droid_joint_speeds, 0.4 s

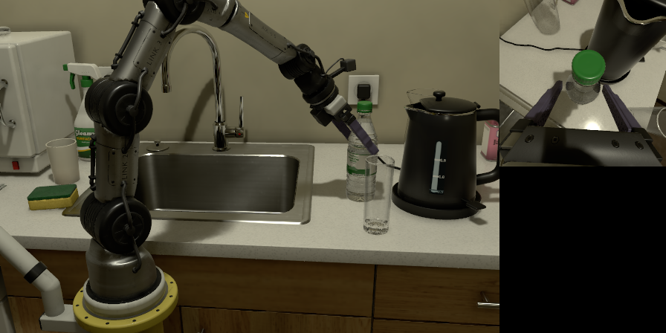R joints 43 9 19 94 -32 24 -135, 361 -411 298, 29 -56 -77, -89 -45 0, 80. Camera -703 -328 642, 93 14 -35, 14 -99 -3

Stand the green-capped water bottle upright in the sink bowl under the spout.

[0.02, 0.11, 0.04, -0.07, -0.07, -0.07, 0.06, 0.01]
